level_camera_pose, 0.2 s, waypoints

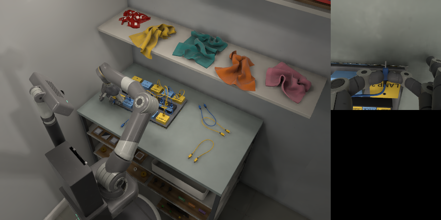R -322 1347 1291, 7 99 11, -86 0 51, 5, tips 0 -16 156, 30 94 177, 0 12 159, -30 106 172. Base. Camera 1381, 0 74 67, 100 0 0
R419837573507599511414500551005t500500500i500500500m500500500r500500500 B500500500

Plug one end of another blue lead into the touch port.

R420838573507599510414500551000t500512494m500480489r500502499
